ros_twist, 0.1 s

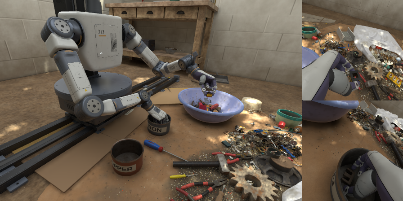R 417 127 32, 3 22 -98, 98 16 7, 30, tips 16 16 125, 15 78 125, 6 43 72, -10 41 63, -22 40 57. L 658 151 296, 37 -65 -67, -87 -50 0, 11, tips 14 -28 124, 15 -63 125, 6 -45 62, -10 -43 56, -22 -41 51. Base. Camera 764 -627 577, -45 79 -42, 86 51 5

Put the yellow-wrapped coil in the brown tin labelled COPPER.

right_twist: {linear: {x: -0.002, y: 0.000, z: 0.193}, angular: {x: 0.00, y: 0.00, z: 0.00}}
right_gripper: {position: 0.029}
right_thumb: {thumb_x: 0.000, thumb_y: 0.000, thumb_z: 0.000}
right_index: {index_x: 0.000, index_y: 0.000, index_z: 0.000}
right_middle: {middle_x: 0.000, middle_y: 0.000, middle_z: 0.000}
right_ring: {ring_x: 0.001, ring_y: 0.005, ring_z: 0.015}
right_little: {little_x: 0.000, little_y: 0.000, little_z: 0.000}
left_twist: {linear: {x: 0.000, y: 0.000, z: 0.000}, angular: {x: 0.00, y: 0.00, z: 0.00}}
left_gripper: {position: 0.000}
left_thumb: {thumb_x: 0.000, thumb_y: 0.000, thumb_z: 0.000}
left_index: {index_x: 0.000, index_y: 0.000, index_z: 0.000}
left_middle: {middle_x: 0.000, middle_y: 0.000, middle_z: 0.000}
left_ring: {ring_x: 0.000, ring_y: 0.000, ring_z: 0.000}
left_little: {little_x: 0.000, little_y: 0.000, little_z: 0.000}
cmd_vel: {linear: {x: 0.000, y: 0.000}, angular: {z: 0.00}}
